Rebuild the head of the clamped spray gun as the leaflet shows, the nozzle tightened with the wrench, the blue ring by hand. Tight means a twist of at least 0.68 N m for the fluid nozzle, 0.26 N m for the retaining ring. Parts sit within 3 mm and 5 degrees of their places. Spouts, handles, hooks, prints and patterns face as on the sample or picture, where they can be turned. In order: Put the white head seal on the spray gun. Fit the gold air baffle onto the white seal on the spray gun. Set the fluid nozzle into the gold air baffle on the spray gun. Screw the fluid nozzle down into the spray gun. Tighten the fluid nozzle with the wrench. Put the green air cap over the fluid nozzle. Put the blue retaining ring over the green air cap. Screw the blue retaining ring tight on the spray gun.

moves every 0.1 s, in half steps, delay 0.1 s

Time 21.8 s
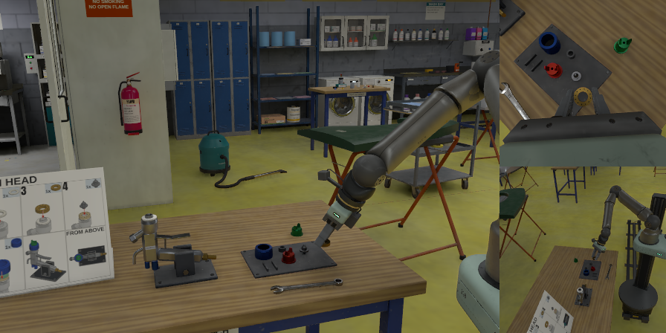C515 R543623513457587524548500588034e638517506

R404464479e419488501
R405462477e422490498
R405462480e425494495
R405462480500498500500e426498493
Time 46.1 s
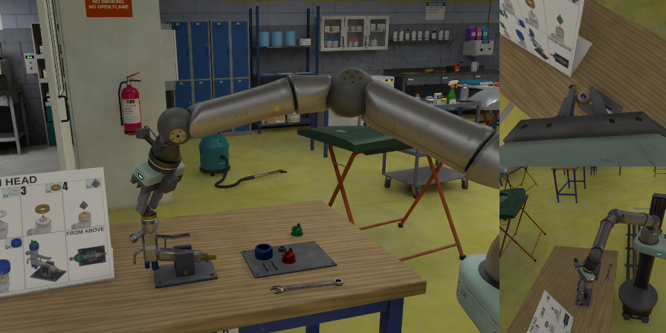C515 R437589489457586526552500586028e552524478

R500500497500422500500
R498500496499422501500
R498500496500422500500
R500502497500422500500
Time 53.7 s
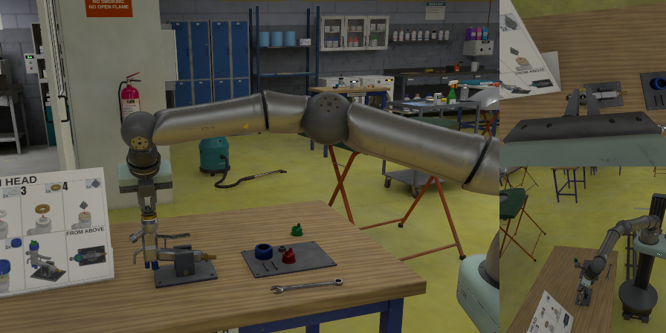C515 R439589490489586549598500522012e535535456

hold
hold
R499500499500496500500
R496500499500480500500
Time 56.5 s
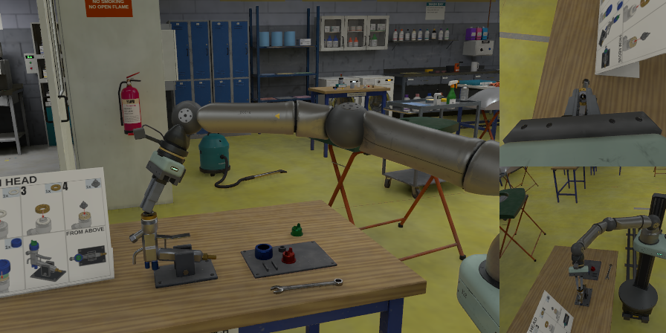C515 R437589487454586479459500591012e554542488

R499502504500568500500
R499502504500568500500
R500502506499568499500
R502502504499568499500e478468459
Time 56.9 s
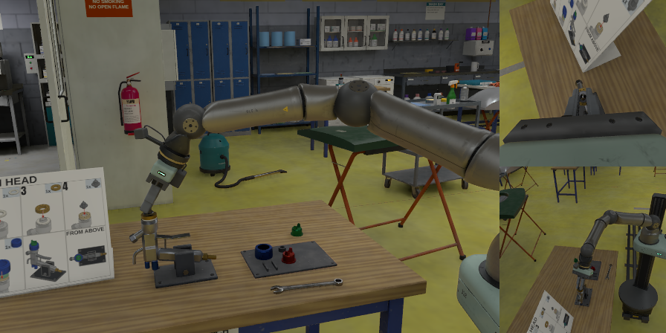C515 R437589488450586505510499600012e556530486

R502502504499568499500
R502502504500568500500
R503502503500568500500
R503502503499568499500
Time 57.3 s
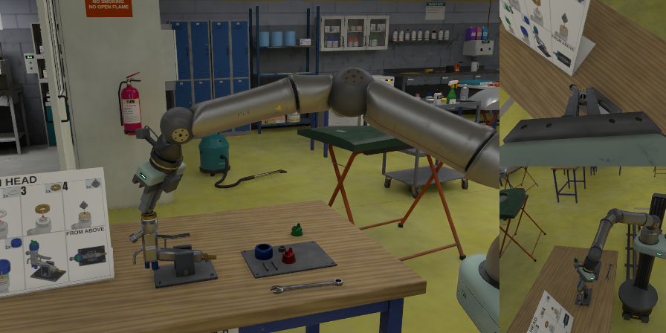C515 R437589489459586529558500581012e551524476

R503502503499568499500
R503502503500568500500
R501502501500566500500
R503502500499550501500
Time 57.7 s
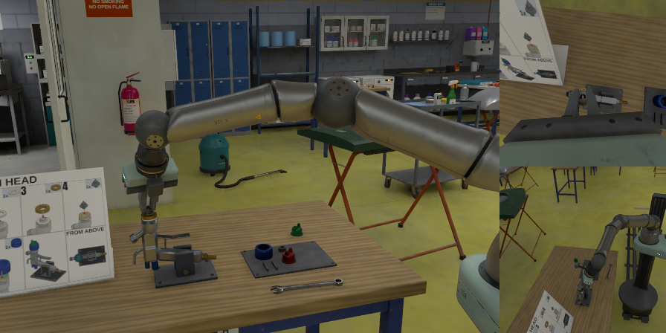C515 R438589490480586546591499542012e540529462

R500502500499532501500
R500502500499516501500
hold
R499502499500500500500
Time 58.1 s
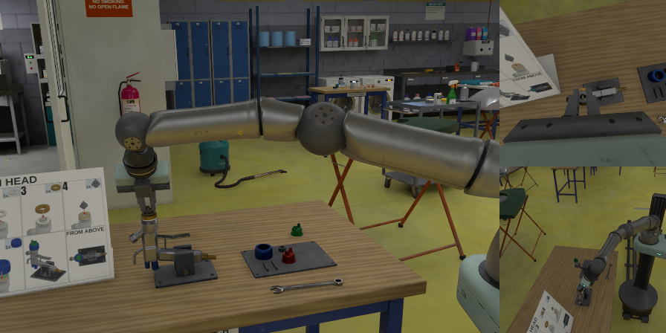C515 R439589490493586550599500515012e533538453

hold
hold
R499502499499500501516
hold
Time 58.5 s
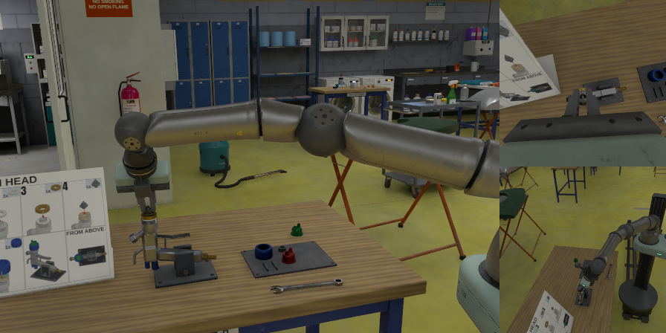C515 R439589490493586550599500515012e533538452

hold
hold
R500498500500496500500
R499500501500480500500
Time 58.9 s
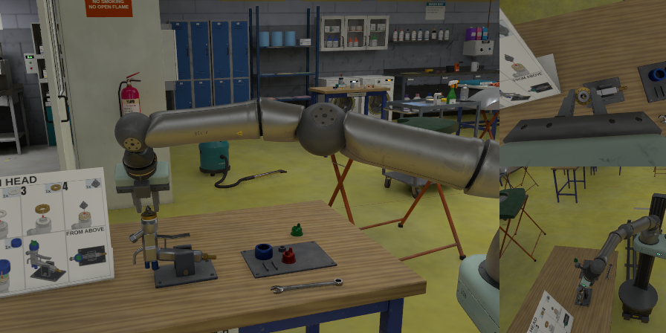C515 R439590490492587549599500515028e533538453

R499500501500460500500
R499500501500442500500
R497498497500428500500
R496498496499424499500
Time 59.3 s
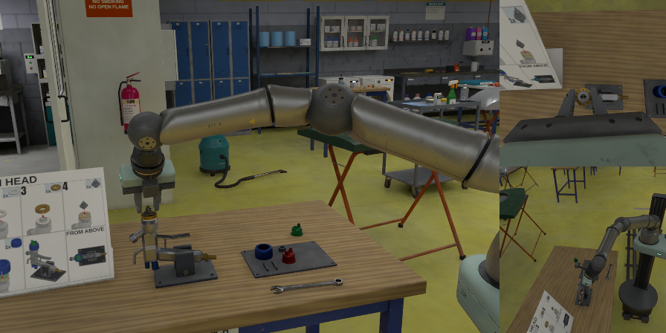C515 R438590490482586547593500536028e540528463

R496500496499422499500
R496502496499422501500
R497500497499422501500
R498500496500422500500
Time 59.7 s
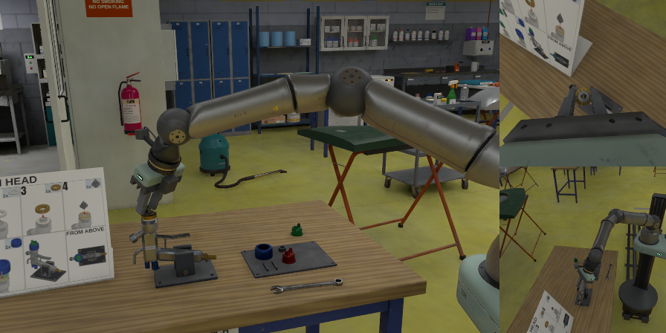C515 R437590489457587526552500586028e552523477

R498502496500424500500
R500500497500424500500
R500500497499422499500
R501500496499420499500
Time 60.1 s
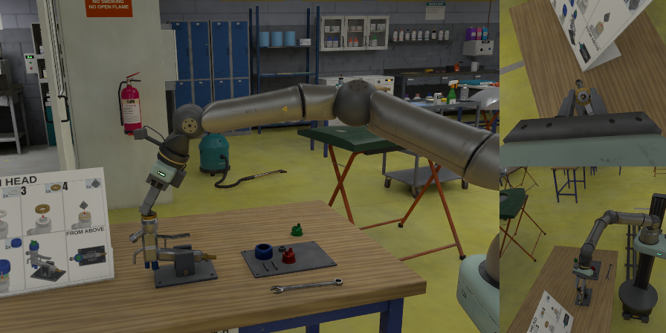C515 R437589488450587498495499600028e557532488

R501502496499424501500
R501502496499442501500
R501502496501462501482
R500500497501480501500
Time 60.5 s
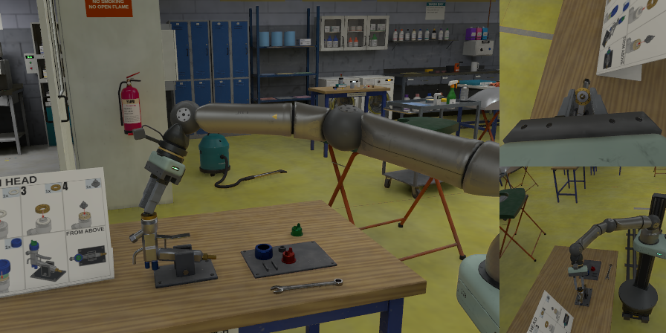C515 R437589487458586472445501583028e550545485

R500502500
hold
R499502501501504499500
R499502501501518499500
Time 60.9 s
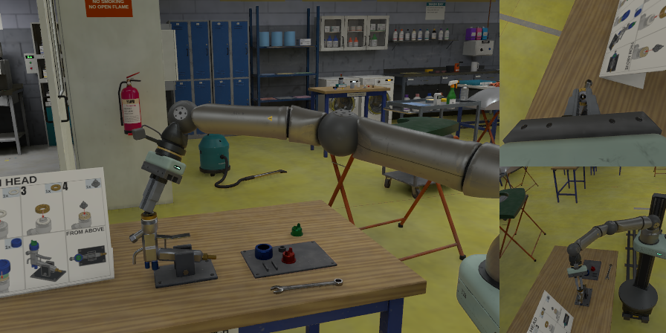C515 R438589487461586468437500578012e548546483

R497502503500536500500
R499502504500552500500
R499502504500562500500
R499502504500568500500
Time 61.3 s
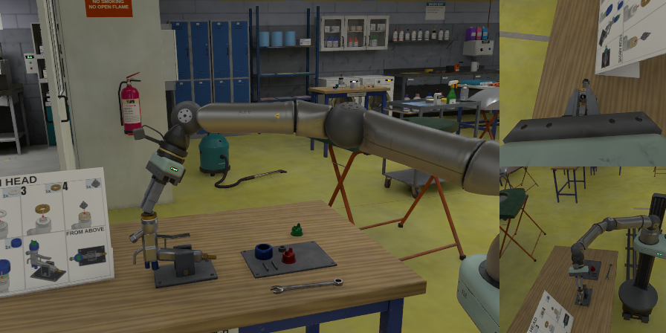C515 R437589487456587477454500589012e554541488

R499502504500568500500
R500502506500568500500e499452477
R502502504499568499500
R502502504499568499500
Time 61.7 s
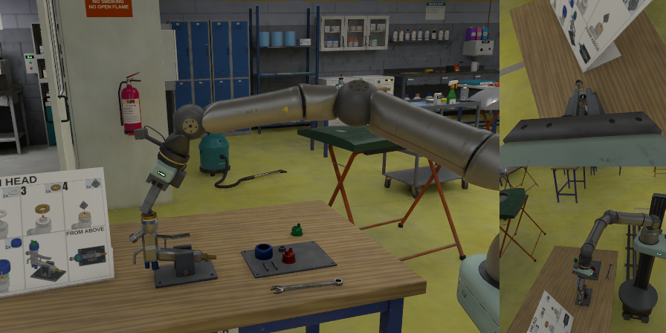C515 R437589488450586505510500600012e557530486

R502502504500568497500
R503502503500568497500
R503502503500568500500
R503502503500568500500
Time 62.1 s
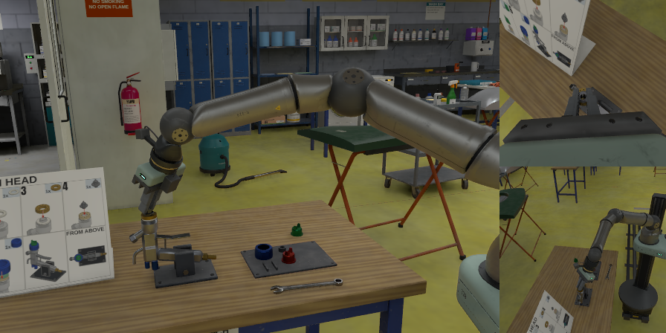C515 R437590489459587529558500581012e550524475

R503502503499568499500
R504502501499568499500
R503502500500566500500
R503500500500550500500
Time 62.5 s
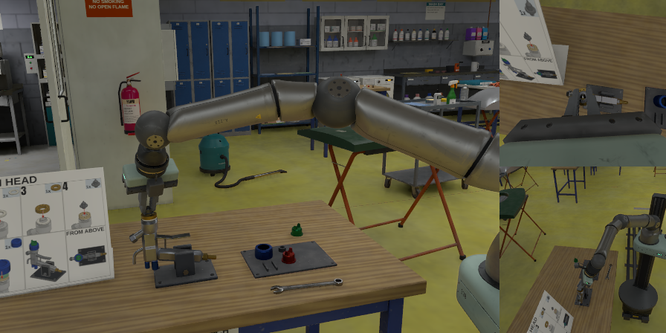C515 R438590490476587544588500547012e540528462

R501500499500532500516
R501500499500516500500
R499500499500506500500
R500500500
